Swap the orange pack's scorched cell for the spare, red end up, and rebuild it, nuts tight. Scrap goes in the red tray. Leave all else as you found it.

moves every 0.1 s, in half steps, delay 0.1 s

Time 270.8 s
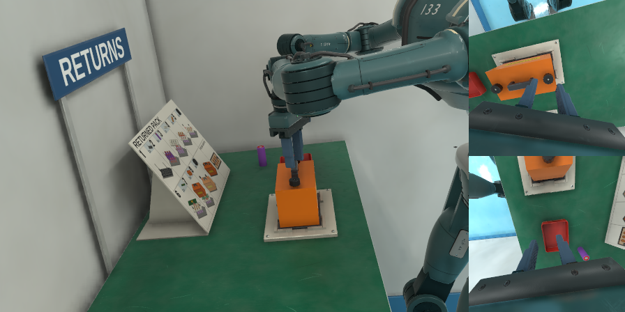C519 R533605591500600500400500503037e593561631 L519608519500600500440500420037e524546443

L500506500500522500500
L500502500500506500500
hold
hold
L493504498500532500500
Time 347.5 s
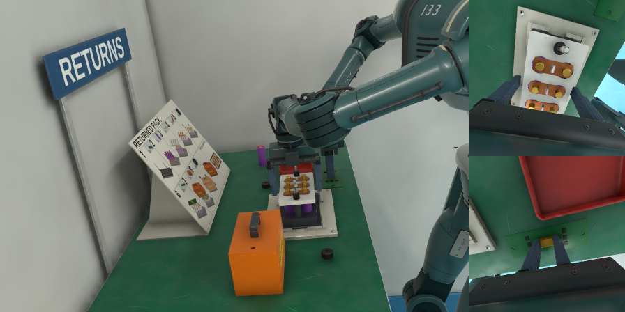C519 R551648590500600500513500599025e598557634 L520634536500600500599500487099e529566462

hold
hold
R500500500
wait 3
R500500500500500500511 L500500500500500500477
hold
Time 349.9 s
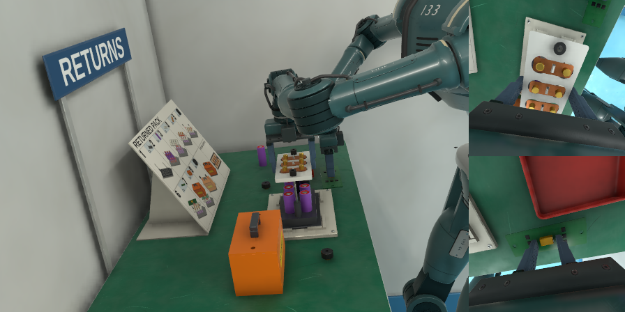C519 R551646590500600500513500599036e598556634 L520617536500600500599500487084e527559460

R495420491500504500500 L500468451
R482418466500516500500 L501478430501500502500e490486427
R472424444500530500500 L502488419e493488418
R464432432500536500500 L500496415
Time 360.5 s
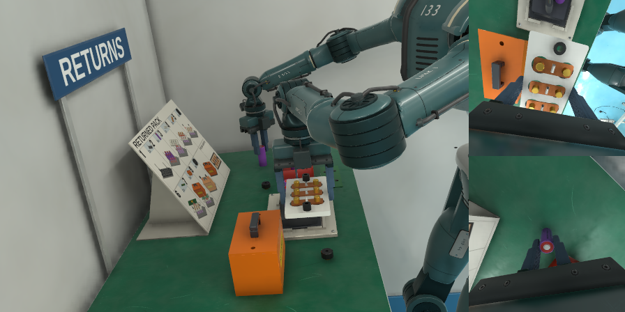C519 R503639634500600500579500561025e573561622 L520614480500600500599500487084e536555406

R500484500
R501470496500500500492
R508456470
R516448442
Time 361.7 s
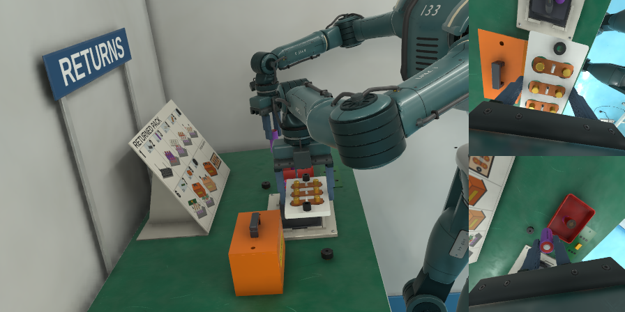C519 R514614595499600501580500560025e580552628 L520614480500600500599500487084e536555406

R526464404
R525466402
R527470400
R527472402500502500500
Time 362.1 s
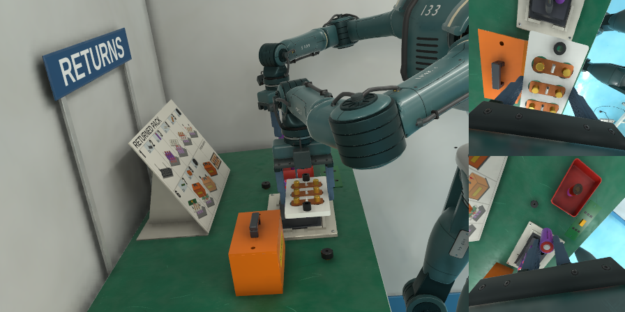C519 R519607574500600500580500560025e574551625 L520614480500600500599500487084e536555406

R527476402
R525482402e448496459
R524498416e455502461
R519514432e465510466
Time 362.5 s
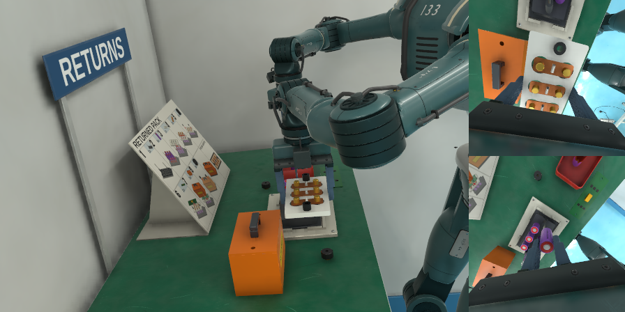C519 R524602555500600501580500559025e563551617 L520614480500600500599500487084e536555406

R510536463e482518479
R502552489
R500560500
R500562500498500501500
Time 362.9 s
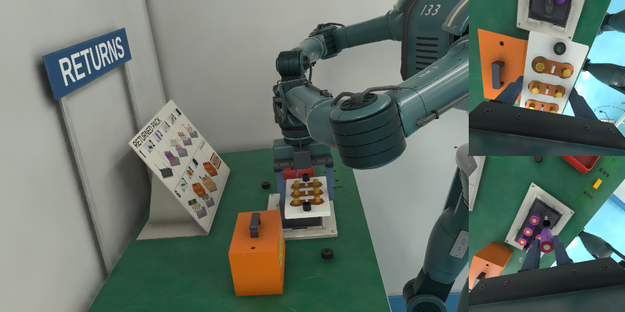C519 R527611545500600500581500559025e559555612 L520614480500600500599500487084e536555406

R500562500
R498558501
R498550501
R500538500
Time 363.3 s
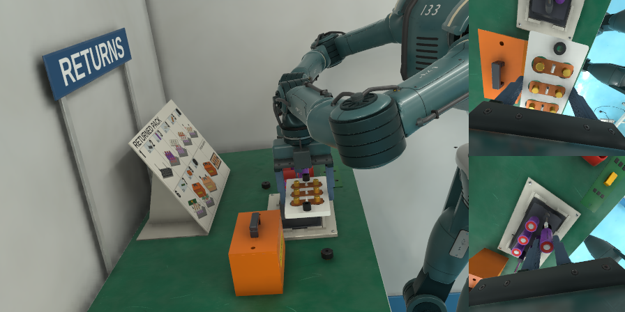C519 R527624545500600500581500559025e560561611 L520614480500600500599500487084e536555406

R500520500
hold
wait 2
R502500499
R502504499
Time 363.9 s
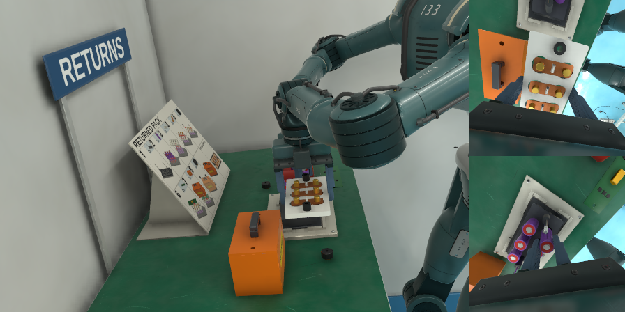C519 R527628546500600500581500559025e561563611 L520614480500600500599500487084e536555406

R502506499
R500508500
R500508500
R500510500
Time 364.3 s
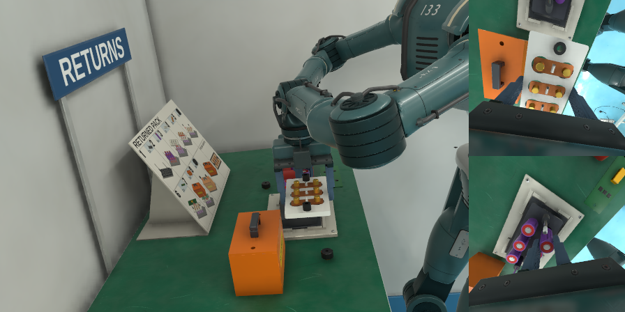C519 R527630546500600500581500559025e561564611 L520614480500600500599500487084e536555406

R500510500
R500510500
R500508500
R500508500
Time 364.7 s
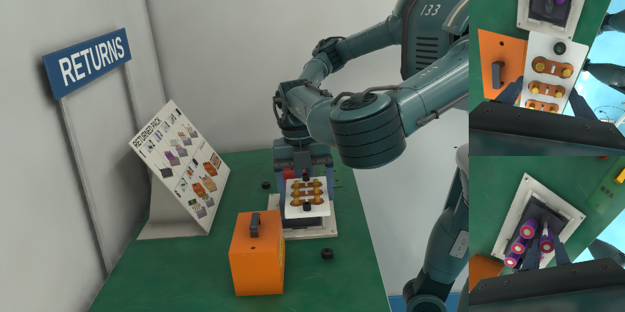C519 R527632546500600500581500559025e561565610 L520614480500600500599500487084e536555406

R500508500
R500508500
R500508500
R500508500
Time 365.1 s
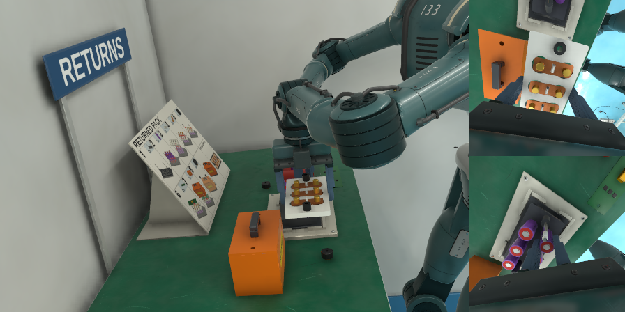C519 R527634546500600500581500559025e561566610 L520614480500600500599500487084e536555406

R500508500
hold
hold
R500500500
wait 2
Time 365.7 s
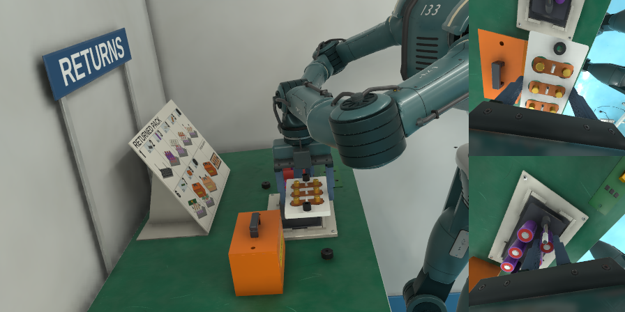C519 R527635546500600500581500559025e561566610 L520614480500600500599500487084e536555406

hold
R500500500500500500511
hold
hold
hold
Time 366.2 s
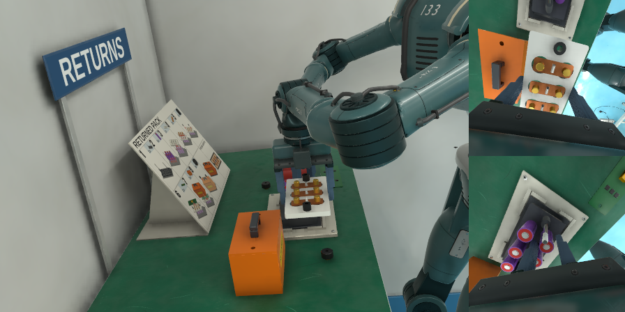C519 R527635546500600500581500559036e561566610 L520614480500600500599500487084e536555406

hold
R500488500
R500470500
R501446502
R503428501
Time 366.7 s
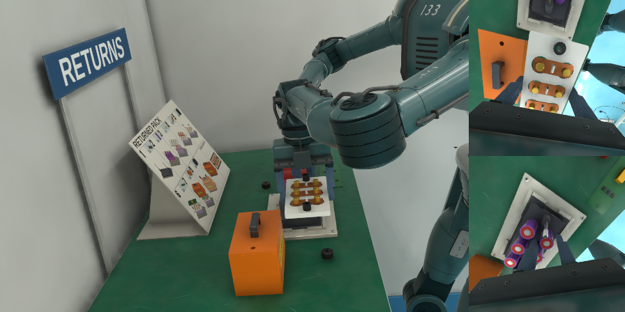C519 R527630546500600500581500559036e561565610 L520614480500600500599500487084e536555406

R500422500
R501426502 L501498502
R516448528500486500500 L501498515
R534476562500468500500 L499496534
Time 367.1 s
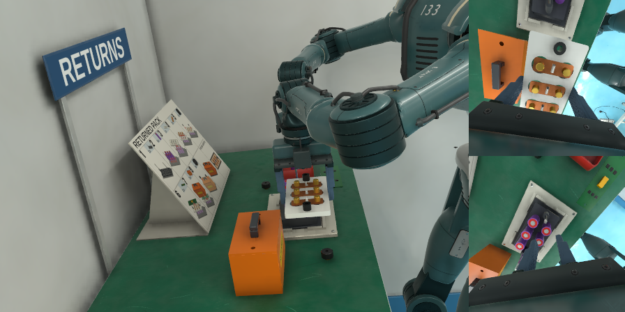C519 R527614546500600500580500560036e560558612 L520614481500600500599500487084e536555406

R545502586499456498500 L500492561
R549522593501452497500 L500490580
R549538591502452499500 L500492591
R548548589500454500500 L499492594
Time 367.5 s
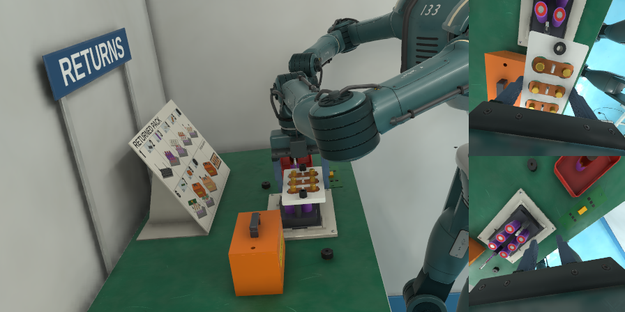C519 R537616565500600500556500583036e575554625 L520612495500600500599500487084e531556417

R547556585499456498500 L499494594
R545562580499458498500 L500496593
R537572570500462500500 L500498593e490494592
R531580559502468499500 L499500594
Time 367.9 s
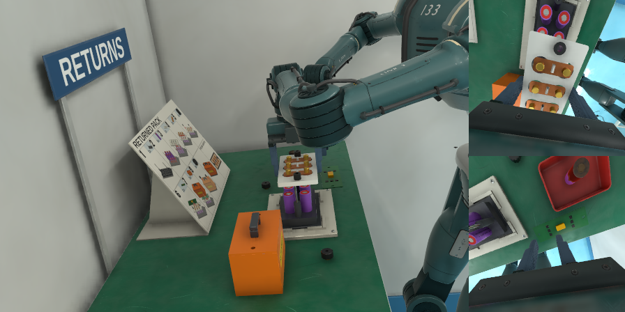C519 R547628583500600499527501596036e595553634 L520611515500600500599500487084e526557437

R520570540502480499500 L498506592
R510552518500490500500 L499514589
R504528505 L499522559
L502528523
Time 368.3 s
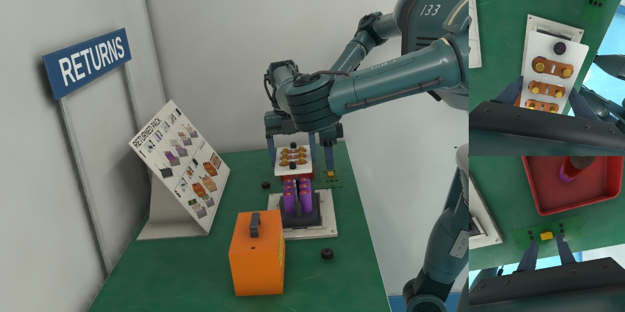C519 R551641590500600500514500599036e601554635 L520613533500600500599500487084e526557457

L500520500502500499500
L499508496
hold
hold
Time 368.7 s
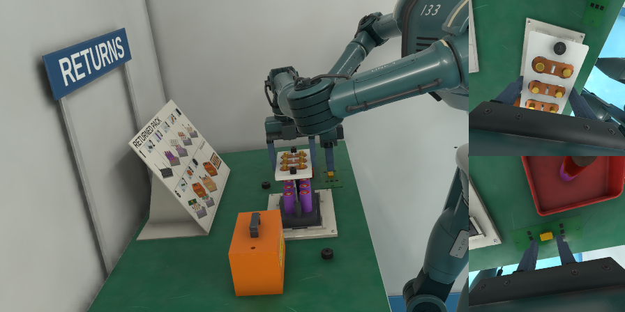C519 R551642590500600500514500599036e600555635 L520617536500600500599500487084e527559460

R500500500
R498502501 L499500498
R498506501500498500500 L497504499
R498508501 L498508501
R500510500 L498510501
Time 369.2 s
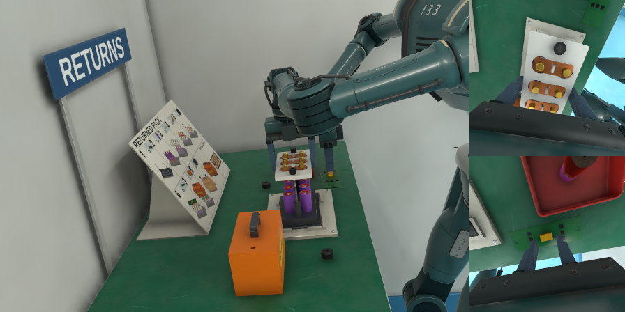C519 R551643590500600500513500599036e600555634 L519618536500600500599500487084e527559460

R500510500 L500510500
R500510500 L500510500
R500498500 L500498500
hold
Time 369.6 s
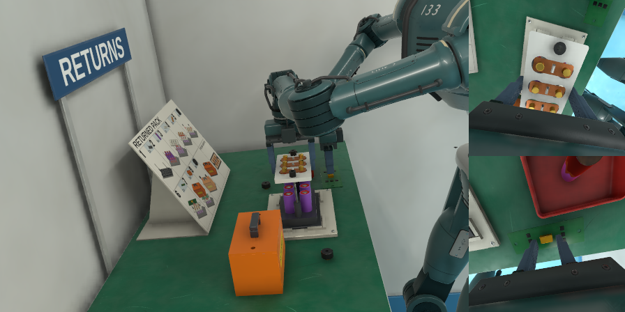C519 R551645590500600500513500599036e599556634 L519619536500600500599500487084e527560460

hold
hold
hold
hold
R500510500
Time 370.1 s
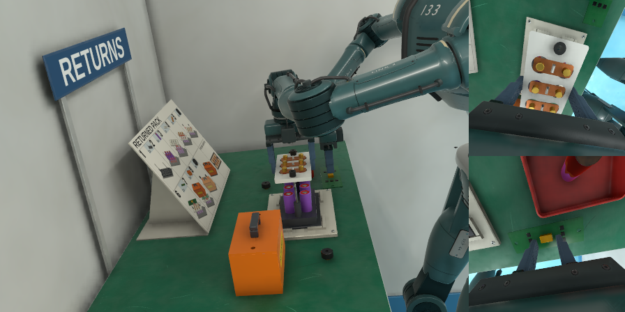C519 R551644590500600500513500599036e600555634 L519619536500600500599500487084e527560460

R500518500
R502520499
R500518500
R500512500
